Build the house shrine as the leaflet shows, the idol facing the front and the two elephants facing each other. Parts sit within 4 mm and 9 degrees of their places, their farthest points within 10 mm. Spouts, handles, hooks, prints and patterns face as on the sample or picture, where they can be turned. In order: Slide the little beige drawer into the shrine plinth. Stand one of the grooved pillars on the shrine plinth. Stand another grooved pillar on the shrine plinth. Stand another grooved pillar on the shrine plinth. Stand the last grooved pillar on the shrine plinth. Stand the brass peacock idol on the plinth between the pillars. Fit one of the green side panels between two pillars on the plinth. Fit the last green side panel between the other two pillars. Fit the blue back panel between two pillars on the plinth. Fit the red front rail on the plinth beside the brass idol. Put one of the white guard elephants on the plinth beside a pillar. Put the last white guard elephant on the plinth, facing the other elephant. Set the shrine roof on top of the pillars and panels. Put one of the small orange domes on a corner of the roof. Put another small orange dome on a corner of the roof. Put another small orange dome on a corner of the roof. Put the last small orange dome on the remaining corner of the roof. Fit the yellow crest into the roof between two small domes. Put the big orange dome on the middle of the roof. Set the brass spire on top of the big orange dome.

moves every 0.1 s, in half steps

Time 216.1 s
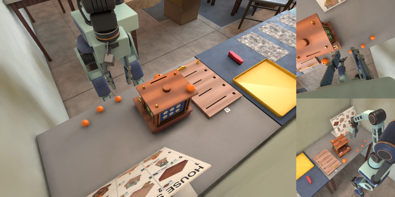C554 R469610347501600499408500461045e453481410

R397524505500508502500
R401526504500508502500
R403532506500508502500
R413546506500506502500
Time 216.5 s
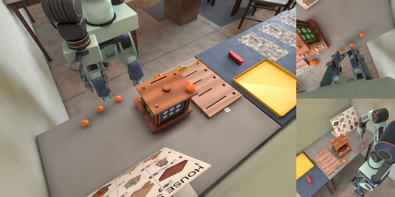C554 R448616348500600500406500467045e448481408

R431562504500506502500
R451574502
R469578500
R486578501
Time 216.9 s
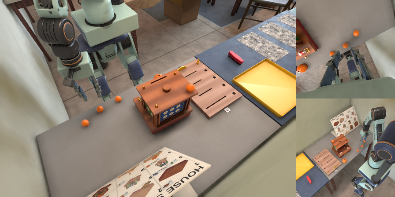C554 R438632349500600500405500469045e445487397

R496576501
R500562500498500500500
R502546500
R500530502
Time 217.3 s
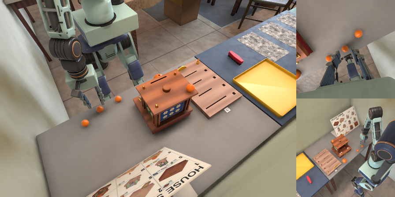C554 R438645349500600500405500469045e444494385

R500518500
R500508500
hold
hold
hold
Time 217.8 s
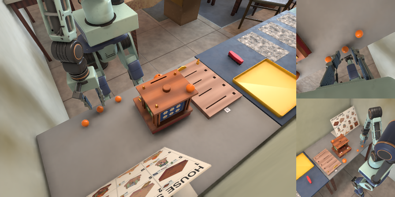C554 R438647349500600499405499469045e444496383

R501516504500502500500
R502534508
R502544508
R501542504500500498500
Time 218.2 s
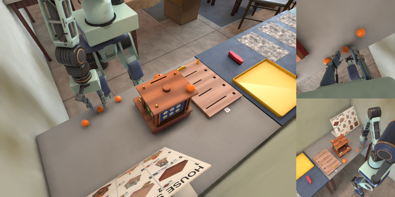C554 R438653350500600500405499470045e444500379

R500532500
R500520498
hold
hold
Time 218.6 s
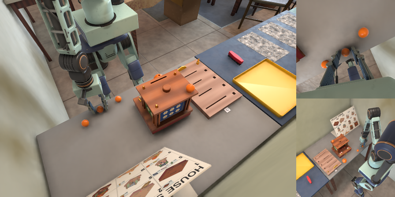C554 R438658350500600500405500470045e442503375

R500500500500500500460
R500500500500500500460
R500500500500500500460
R500500500500500500463
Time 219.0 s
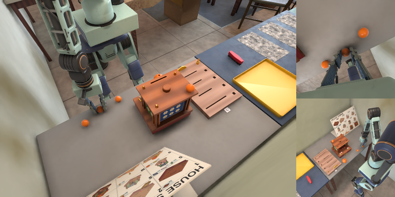C554 R438658350500600500405500470031e442503375

R500500500
hold
hold
hold
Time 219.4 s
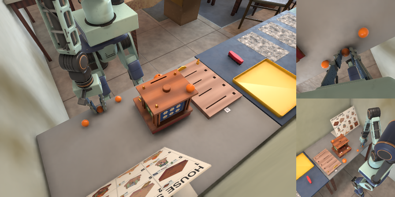C554 R438658350500600500405500470030e442503375

R500488500
R500476500
R504460499
R508446500
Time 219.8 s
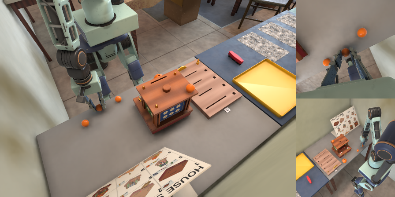C554 R439653350500600499405500470030e443500379

R522426499
R538414498
R556414497
R571422496
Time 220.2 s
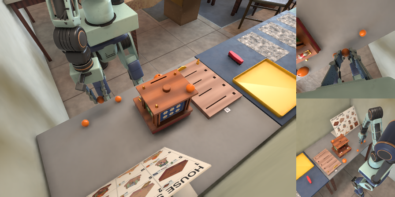C554 R447635349500600499405500470030e449489393

R583430495
R587434494
R587436494
R587434494
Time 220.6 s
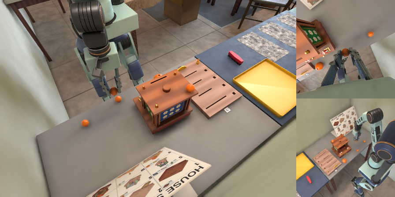C554 R465620348500600499405500470030e455484405

R587434494
R585438495
R581442496
R573450495
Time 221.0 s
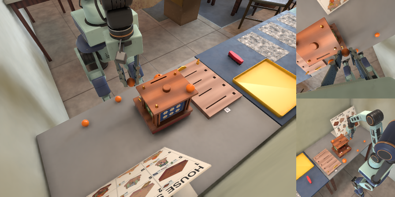C554 R483606347500600500405500470030e458482411

R556470497
R538494498
R518518498
R506530499
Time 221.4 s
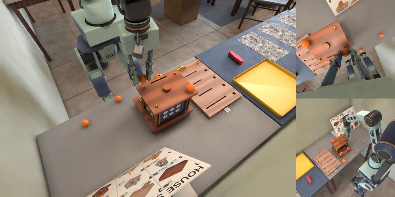C554 R492604346500600500405500470030e461482411

R500530500500500500500
R500520500
R500510500
hold
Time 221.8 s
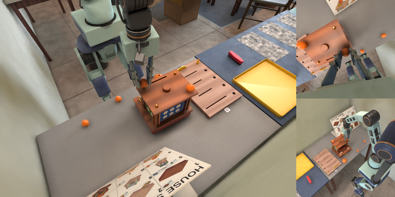C554 R492608346500600500405500470030e463484408

hold
hold
R500502500
R500506498
R500510498
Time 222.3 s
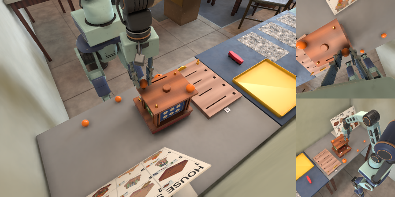C554 R492609346500600500405500470030e463484408

R500512500
R500512500
R500512500
R500512500
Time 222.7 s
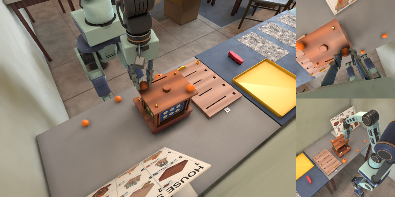C554 R492611346500600500405500470030e463485407

R500516502
R500518502
R500518500
R498518500
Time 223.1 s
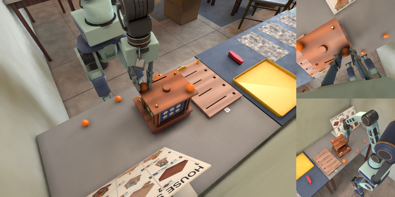C554 R492613346500600500405500470030e464485406

R498518502
R502502498500500500500
hold
hold
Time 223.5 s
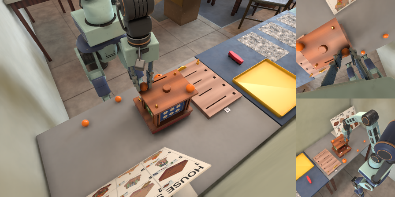C554 R492613346500600500405500470030e464485406

R500502500
hold
hold
R500500502
R498498502500500500512
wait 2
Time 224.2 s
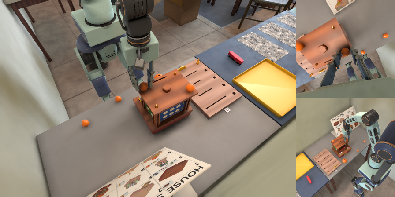C554 R492613346500600499405500470042e464485406

hold
hold
hold
R502484500500500500503
R502468500
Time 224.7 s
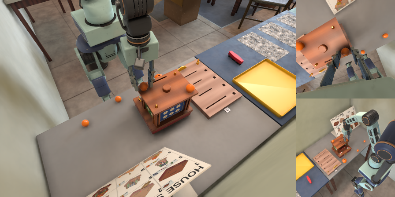C554 R492613346500600500405500470042e463485407

R500460500
R498460500
R498460498
R493464497
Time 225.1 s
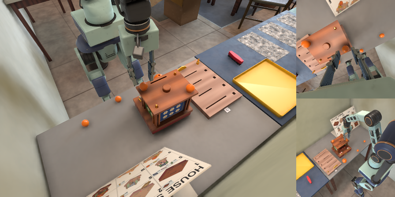C554 R492603346501600499405500470045e461482411

R481476496
R464490493
R447516489
R436538485
